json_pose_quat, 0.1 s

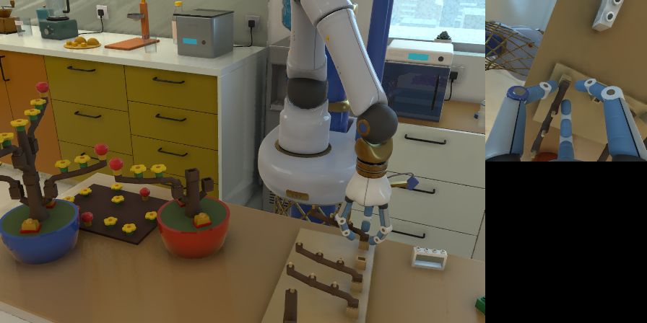R 367 223 52, -5 2 -100, 100 -2 -5, 33, tips 0 -24 146, 21 12 146, -21 12 146. Base. Camera 1198 289 585, -84 -35 -42, -39 92 1
{"arm": {"position": [0.367, 0.223, 0.052], "rotation": [0.026, -0.713, -0.701, 0.012], "gripper": 0.033, "thumb": [0.000, -0.024, 0.146], "index": [0.021, 0.012, 0.146], "middle": [-0.021, 0.012, 0.146]}, "base": [0.000, 0.000, 0.000]}

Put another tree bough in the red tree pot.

{"arm": {"position": [0.367, 0.224, 0.048], "rotation": [0.025, -0.713, -0.701, 0.012], "index": [0.021, 0.013, 0.146]}}
